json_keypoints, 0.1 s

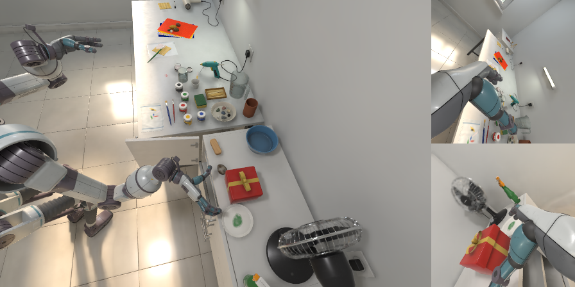R 467 -818 894, 67 -70 -23, -72 -69 -1, 119, tips 21 -44 130, 30 159 130, 6 159 132. L 647 -6 1155, 67 -72 -17, -66 -68 32, 119, tips 21 13 152, 30 -130 154, 6 -130 154. Camera 173 -908 1776, 47 21 -85, 53 -85 8
{"right": {"points": [386.6, -733.6, 921.8, 517.7, -769.7, 894.6, 417.3, -865.8, 893.2], "thumb": [21.3, -44.4, 130.4], "index": [30.1, 159.4, 130.4], "middle": [6.0, 158.7, 132.2]}, "left": {"points": [566.3, 80.7, 1174.6, 601.2, -53.5, 1176.7, 692.5, 41.5, 1132.6], "thumb": [21.3, 13.5, 151.9], "index": [29.9, -129.6, 153.6], "middle": [5.8, -130.1, 154.5]}}

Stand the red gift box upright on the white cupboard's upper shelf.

{"right": {"points": [388.7, -736.0, 920.8, 519.8, -772.0, 893.6, 419.4, -868.1, 892.2], "thumb": [21.3, -40.4, 132.4], "index": [30.1, 156.4, 134.4], "middle": [6.0, 155.7, 136.2]}}
